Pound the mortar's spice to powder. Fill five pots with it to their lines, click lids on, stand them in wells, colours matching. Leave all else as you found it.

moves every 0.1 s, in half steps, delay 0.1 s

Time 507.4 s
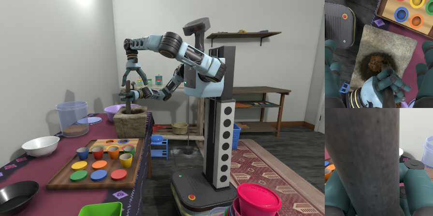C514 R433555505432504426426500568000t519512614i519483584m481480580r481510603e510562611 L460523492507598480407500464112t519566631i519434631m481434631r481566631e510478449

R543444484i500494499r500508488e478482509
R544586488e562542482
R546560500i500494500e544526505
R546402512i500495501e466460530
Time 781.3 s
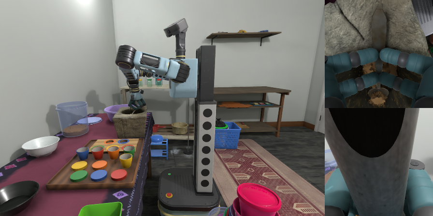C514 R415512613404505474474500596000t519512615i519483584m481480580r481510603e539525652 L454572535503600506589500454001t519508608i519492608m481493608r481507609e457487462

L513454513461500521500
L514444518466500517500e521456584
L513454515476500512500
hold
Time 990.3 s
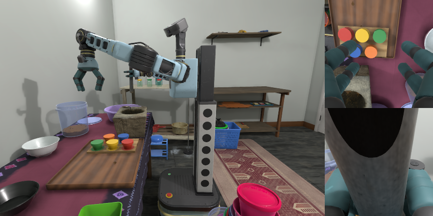C514 R416512614404505474474500596000t519512615i519483584m481480580r481510603e540526652 L417523438501599485400500495059t518538631i519463631m481462631r481538631e483494414

B479500536
B470500551
B465499560
B463499562
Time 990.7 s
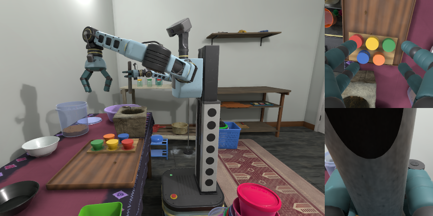C514 R416512598407505462462499593000t519512615i519483584m481480580r481510603e535526650 L438523423503599485401500483059t518538631i519463631m481462631r481538631e511494407

B467499556
B475499543
R496498499502500493500 B486500525
R496498499
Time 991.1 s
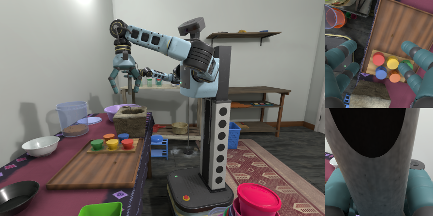C514 R421511578414505449449499586000t519512615i519483584m481480580r481510603e529526648 L468523409505599486405500469059t518538631i519463631m481462631r481538631e537494404

hold
hold
hold
hold
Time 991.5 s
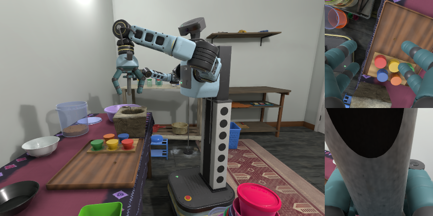C514 R419512577414505449449500586000t519512615i519483584m481480580r481510603e529526648 L468523408505599485405500468059t518538631i519463631m481462631r481538631e537494404

hold
R503494497505500496500
hold
hold
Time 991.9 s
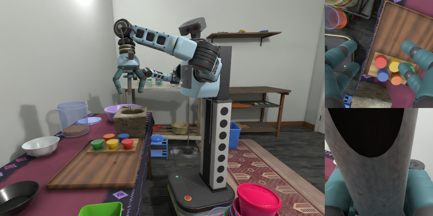C514 R420512578414505449448500586000t519512615i519483584m481480580r481510603e529526648 L468523408505599485405500468059t518538631i519463631m481462631r481538631e537494404

hold
hold
R516498463504496494500
R525504427504492494500
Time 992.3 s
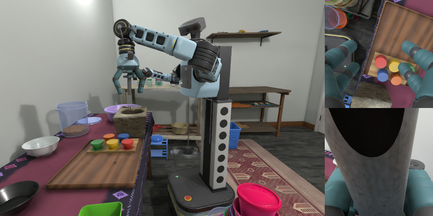C514 R420512577414505448448500586000t519512615i519483584m481480580r481510603e529526648 L468523408505599485405500468059t518538631i519463631m481462631r481538631e537494404

R535508392503486495500
R538510376503484495500e438506491
R541512371503484495500e429502487
R542512369503484497500e417506478
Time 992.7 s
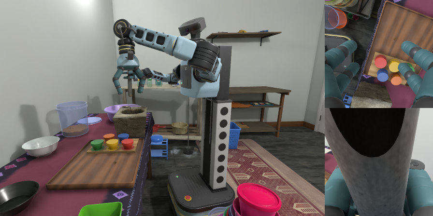C514 R425514561418505442442500582000t519512615i519483584m481480580r481510603e521529646 L468523408505599485405500468059t518538631i519463631m481462631r481538631e537494404

R541514371505484496500e414518469
R541514373504484494500e416542454
R544514370504482494500e417558437
R548514367504480494500e421566425
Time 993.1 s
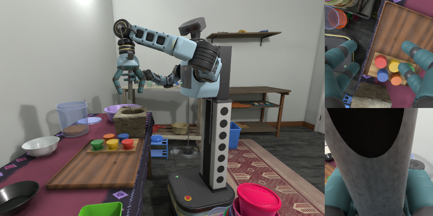C514 R430517540423505437437501577000t519512615i519483584m481480580r481510603e508538637 L468523408505599485405500468059t518538631i519463631m481462631r481538631e537494404

R547516365505480496500e428566414
R546524370507480496500e440564410
R538550391507484496500e467560424
R532580418505488496500e500556448
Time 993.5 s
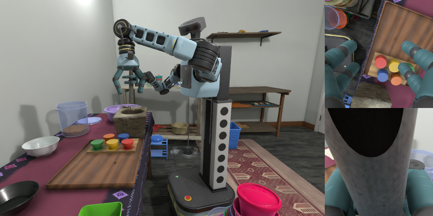C514 R437521519429505429429500571000t519512615i519483584m481480580r481510603e499550622 L468523408505599485405500468059t518538631i519463631m481462631r481538631e537494404

R522606451505492496500e531552473
R514618477e549546490
R508608493e550536499
R506592500e544526499
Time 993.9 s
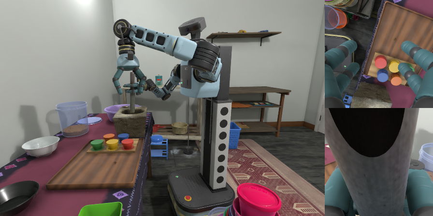C514 R439539510432505427427500568000t519512615i519483584m481480580r481510603e507560618 L469523408505599486405500468059t518538631i519463631m481462631r481538631e537494404

R504572501e532516500
R504558501e523512499
R504536501e509504501
Re497498505
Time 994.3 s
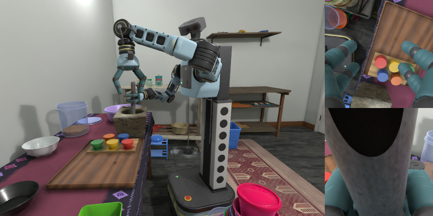C514 R439552510433505426426500568000t519512615i519483584m481480580r481510603e514564616 L468523408505599486405500468059t518538631i519463631m481462631r481538631e537494404

Re490494507
Re485492507
Re485492507
Re485492507
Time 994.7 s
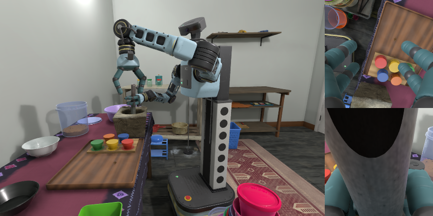C514 R440553510433505426426500568000t519512615i519483584m481480580r481510603e515564616 L468523408505599485405500468059t518538631i519463631m481462631r481538631e537494404

Re486490509
Re486490509
Re486490509
Rm500502509r500501504e484492509
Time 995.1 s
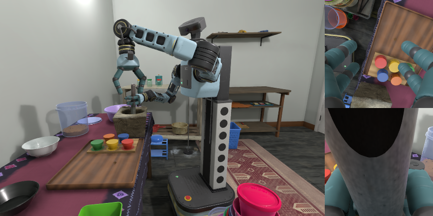C514 R440553510433505426426500567000t519512615i519483584m481480580r481510603e515564616 L468523408505599485405500468059t518538631i519463631m481462631r481538631e537494404

Rm500504512r500489511e484492509
Rm500505513e483492507
Rm500506513r500487510e485490507
Rm500506512r500486508e487492506
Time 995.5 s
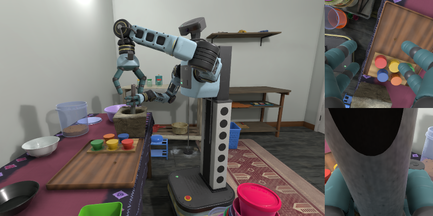C514 R440553510433505426426500567000t519512615i519483584m481482585r481501614e514564616 L468523408505599486405500468059t518538631i519463631m481462631r481538631e537494404

Rm500505511r500485508e487492506
Rm500502507r500486506e487494506
Rm500496503r500489505e491496505
R499508503499500503500m500495501r500492504e496496506
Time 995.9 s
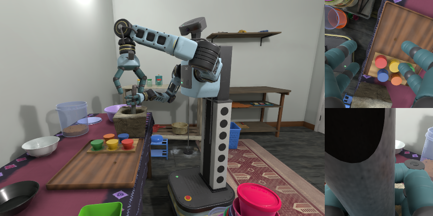C514 R440552510433507426426500568000t519512615i519483584m481487596r481485623e513563617 L469523408505599486405500468059t518538631i519463631m481462631r481538631e537494404

R501506502m500496502r500494504
Rm500498504r500495504
Rm500500505r500495504
Rr500494503
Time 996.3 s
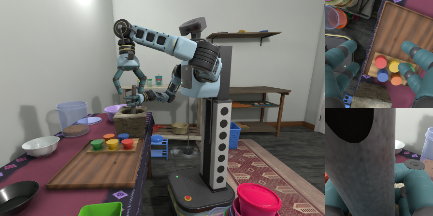C514 R440553510432505426426499568000t519512615i519483584m481482599r481477628e513563617 L469523408505599486405500468059t518538631i519463631m481462631r481538631e537494404

Rr500494503
hold
Rr500497501
R499498504
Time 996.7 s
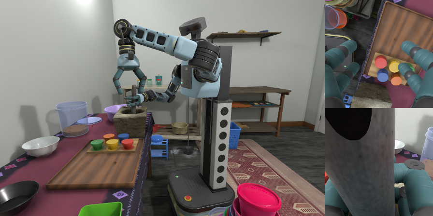C514 R440553510432506426426499568000t519512615i519483584m481483602r481471631e513563617 L469523408505599486405500468059t518538631i519463631m481462631r481538631e537494404

R498498507
hold
R499498504
hold
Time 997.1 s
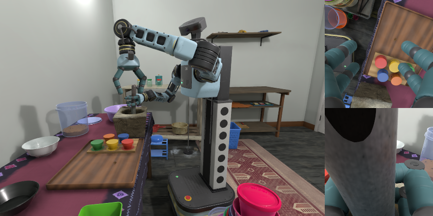C514 R439553511432506426426499568000t519512615i519483584m481483602r481470631e513562618 L469523408505599486405500468059t518538631i519463631m481462631r481538631e537494404

hold
R499476503497500503500
R495454504495500504500
R494436506494500506500
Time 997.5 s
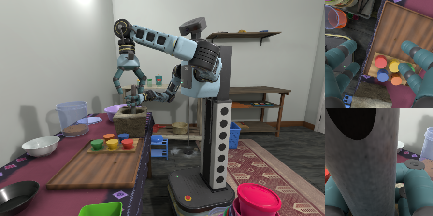C514 R439552511432504426426499568000t519512615i519483584m481483602r481470631e512562618 L469523408505599486405500468059t518538631i519463631m481462631r481538631e537494404

R494434506494500506500
R497450505
hold
hold
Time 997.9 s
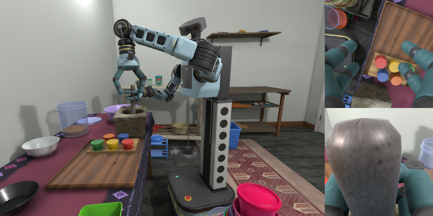C514 R438542512432500426426499568000t519512615i519483584m481483602r481470631e509560618 L469523408505599485405500468059t518538631i519463631m481462631r481538631e537494404

hold
hold
Ri500495501
Ri500494500m500496491
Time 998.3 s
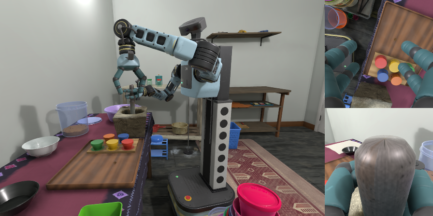C514 R438541512432500426426499568000t519512615i519483584m481483602r481470631e509560618 L469523408505599486405500468059t518538631i519463631m481462631r481538631e537494404

Ri500495501
Rm500496491
Ri500496501m500498492
Rm500499493
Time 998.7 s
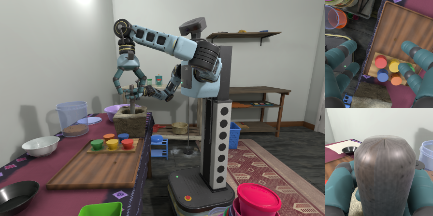C514 R438541512432500426426499568000t519512615i519483584m481479594r481470631e509560618 L469523408505599486405500468059t518538631i519463631m481462631r481538631e537494404

Rm500500494
Rm500501494
hold
hold
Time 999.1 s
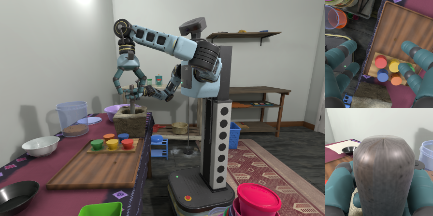C514 R438541512432500426426499568000t519512615i519483584m481479586r481470631e509560618 L469523408505599486405500468059t518538631i519463631m481462631r481538631e537494404

Rm500500499
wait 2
Rr500511501
Rr500517497
Rr500517496
Rr500517495
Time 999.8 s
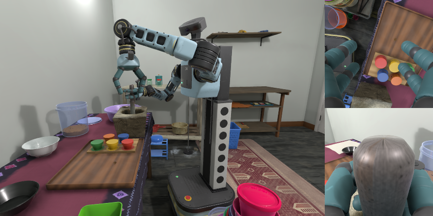C514 R438541512432500426426499568000t519512615i519483584m481479585r481480631e509560618 L469523408505599486405500468059t518538631i519463631m481462631r481538631e537494404

Rr500516494
Rr500516493
Rr500515492
Rr500515491
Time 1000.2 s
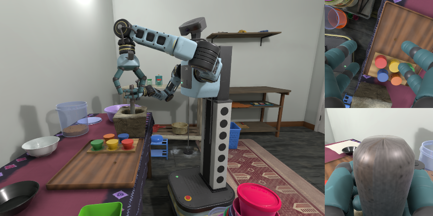C514 R438541512432500426426499568000t519512615i519483584m481479584r481497624e509560618 L469523408505599486405500468059t518538631i519463631m481462631r481538631e537494404

Rr500514490
Rr500513490
Rr500513489
Rm500497502r500512489
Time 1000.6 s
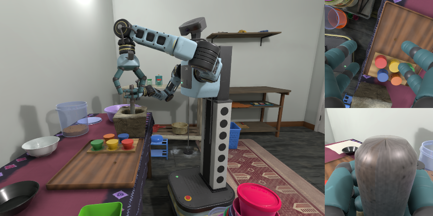C514 R438541512432500426426499568000t519512615i519483584m481481584r481506618e509560618 L469523408505599486405500468059t518538631i519463631m481462631r481538631e537494404

Rm500496502r500512489
Rm500497501r500511488
Rm500498501r500511488
R496506487506494494500r500511488
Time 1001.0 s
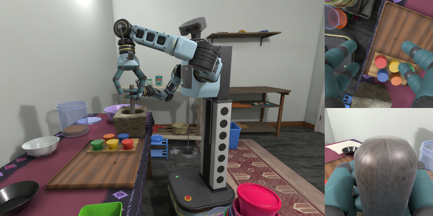C514 R438541512432500426426499568000t519512615i519483584m481481583r481509613e509560618 L469523408505599486405500468059t518538631i519463631m481462631r481538631e537494404

R486518464518486486500r500510488
R481528447529480478500r500510488
R476534438534476476500m500496503r500510488e386418484
R476534438538476473500m500497503r500510488
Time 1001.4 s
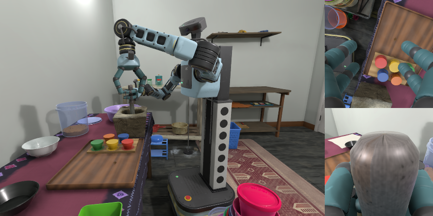C514 R436545505438512422422499562000t519512615i519483584m481481582r481512608e496552617 L469523408505599485405500468059t518538631i519463631m481462631r481538631e537494404

R476534438538476473500r500509488
R484532444538476475500
R494530454539476477500r500509488
R507528464539476479500r500509488
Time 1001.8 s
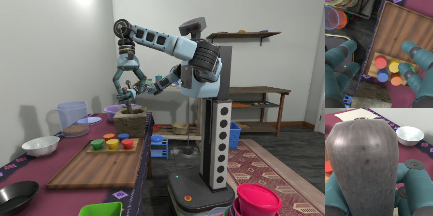C514 R432552495452537420414499551000t519512615i519483584m481481582r481512607e481541610 L469523408505599485405500468059t518538631i519463631m481462631r481538631e537494404

R517528474542476480500m500498503r500509488
R522528478542476480500r500509488
R525526479543476482500
R525526479543476482500r500509488
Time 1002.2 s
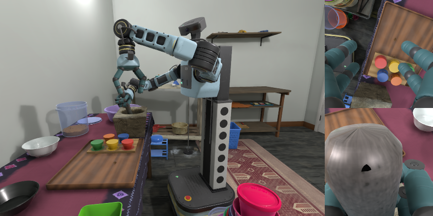C514 R434558489467559426408498539000t519512615i519483584m481481582r481512607e474533602 L469523408505599485405500468059t518538631i519463631m481462631r481538631e537494404

R527524479544474481500m500497503
R529518480545474483500m500495501
R536508480546472485500m500494499
R545500475543470490500
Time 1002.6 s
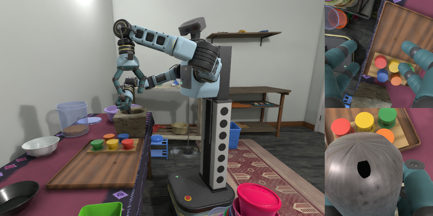C514 R438564486483576437403499525000t519512615i519483584m481481582r481512607e470529592 L468523408505599485405500468059t518538631i519463631m481462631r481538631e537494404

R551492469542466493500m500494499
R555492468541464495500m500494499
R557496467541462497500r500509488
R558500471542462499500m500494499e497460404
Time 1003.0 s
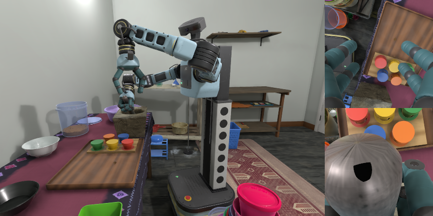C514 R446565480496587450400499506000t519512615i519483584m481480582r481511607e468525580 L469523408505599485405500468059t518538631i519463631m481462631r481538631e537494404

R559504475542462501500e501458405
R560506485543464503500m500494499
R561510495544464507500r500509488
R562510503545464509500m500494499
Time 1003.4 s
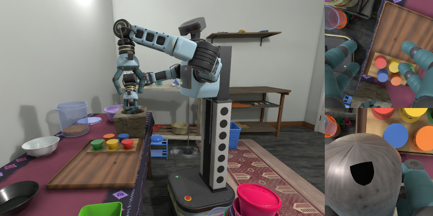C514 R456567476504595468401499485000t519512615i519483584m481480582r481510608e469521568 L468523408505599486405500468059t518538631i519463631m481462631r481538631e537494404

R561512508543464509500
R554514510545468511500m500494499
R544518513547474514500
R526520510547482516500
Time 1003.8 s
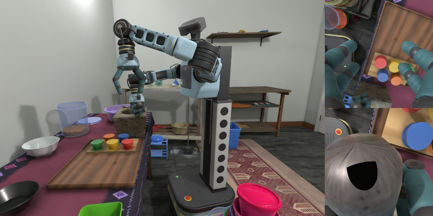C514 R465571477504599488406499465000t519512615i519483584m481479582r481509608e471519559 L469523408505599486405500468059t518538631i519463631m481462631r481538631e537494404

R508522504543488518500
R489524493536492514500
R474526483527496512500m500494500
R476526483520498508500r500510488
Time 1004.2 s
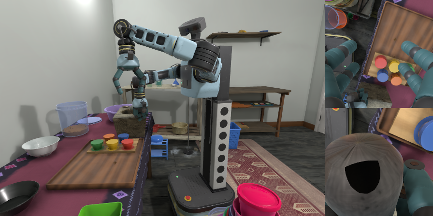C514 R466576477497600507409500458000t519512615i519483584m481479582r481509608e476518549 L469523408505599486405500468059t518538631i519463631m481462631r481538631e537494404

R485524492m500495500
R496516499
Rm500495501
hold
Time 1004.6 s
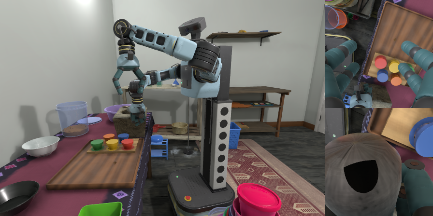C514 R463581475495599512409501458000t519512615i519483584m481479582r481509608e478519544 L469523408505599486405500468059t518538631i519463631m481462631r481538631e537494404

hold
hold
Rt500500503m500496502r500500504
Rt500487512r500487510
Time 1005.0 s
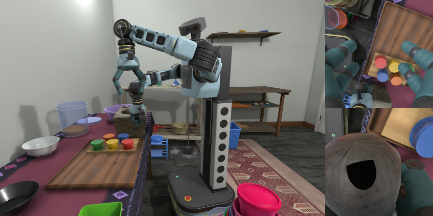C514 R463581475495599513409501458000t519512615i519483584m481479582r481509608e479519544 L469523408505599486405500468059t518538631i519463631m481462631r481538631e537494404

Rt500473515
Rt500475511m500497503r500486509
Rt500471508m500499503r500485507
Rt500468505m500501504r500485507
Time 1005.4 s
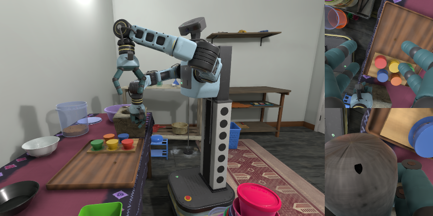C514 R462581475495599513409501458000t519487630i519480585m481477584r481496620e479519543 L468523408505599486405500468059t518538631i519463631m481462631r481538631e537494404

Rt500467502m500503503r500484506
Rt500469498m500504500r500484505
Rt500480495m500504498r500483504
Rt500498497r500483504
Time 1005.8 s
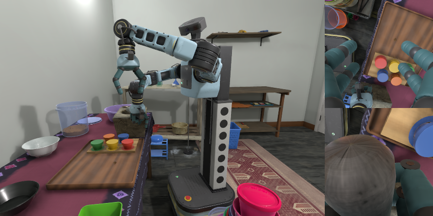C514 R463581475494599515409501458014t519449633i519479585m481480589r481483627e479519543 L469523408505599486405500468059t518538631i519463631m481462631r481538631e537494404

hold
hold
hold
hold
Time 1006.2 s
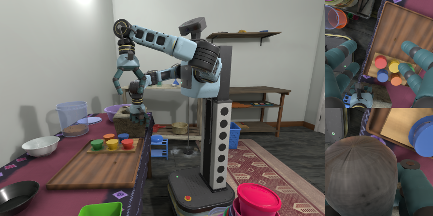C514 R463581475494599515409501459013t519450631i519479585m481482589r481473630e480519542 L469523408505599486405500468059t518538631i519463631m481462631r481538631e537494404

Rt500505500i500503509m500504509r500484500
Ri500506512m500508512r500482500
Ri500507513m500508512r500482501
Ri500508512m500509511r500482499
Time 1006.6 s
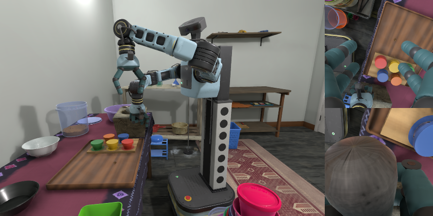C514 R463581475494599515409501459012t519454631i519482593m481486597r481466631e480518542 L469523408505599486405500468059t518538631i519463631m481462631r481538631e537494404

Ri500509512m500510511r500482499
Ri500510511m500511510
Ri500511511m500512510r500485498
Ri500512510m500513509r500489496
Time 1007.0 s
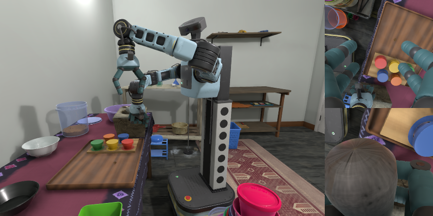C514 R463581475494599515409501459021t519455631i519492606m481497609r481457632e480518542 L469523408505599486405500468059t518538631i519463631m481462631r481538631e537494404

Ri500512509m500513508r500493496
Ri500513509m500514508r500494496
Ri500514508m500515507r500494496
Ri500515507m500515506
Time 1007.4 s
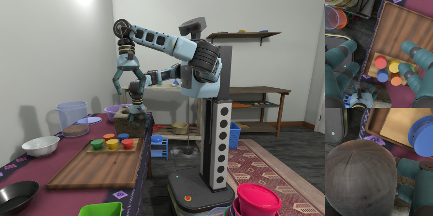C514 R463581475494599515409500459034t519455631i519505616m481512618r481458629e480518542 L469523408505599486405500468059t518538631i519463631m481462631r481538631e537494404

Ri500515506m500516505r500491498
Ri500516505m500515503r500489499
Rt500505501i500524510m500518509r500502504
Rr500503504
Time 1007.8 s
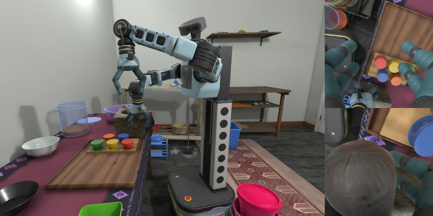C514 R463581475493599515409500459051t519455631i519522624m481529624r481457628e480518542 L469523408505599486405500468059t518538631i519463631m481462631r481538631e537494404

Rt500504500r500504504
Rm500503502
R497486509
R497458509
